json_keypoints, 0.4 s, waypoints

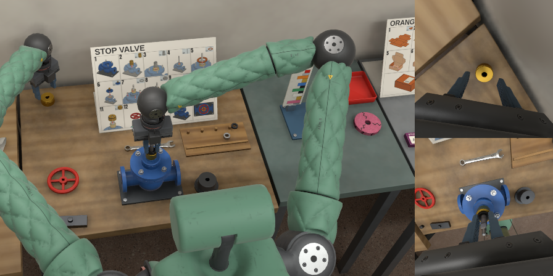R 577 21 983, 0 0 -100, -7 -100 0, 21. L 1004 291 842, 1 0 -100, 59 -80 0, 62. Base. Camera -459 309 2437, 56 -25 -79, -29 -95 10
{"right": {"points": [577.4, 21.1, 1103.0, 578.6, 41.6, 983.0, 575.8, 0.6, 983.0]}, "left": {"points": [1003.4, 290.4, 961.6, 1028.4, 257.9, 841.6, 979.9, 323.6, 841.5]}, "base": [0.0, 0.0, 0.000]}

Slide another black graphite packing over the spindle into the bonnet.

{"right": {"points": [578.0, 20.9, 1098.6, 579.4, 46.6, 978.6, 575.9, -5.3, 978.7]}, "left": {"points": [1003.7, 290.6, 961.1, 1028.8, 258.1, 841.2, 980.2, 323.8, 841.1]}, "base": [0.1, 0.0, 0.000]}
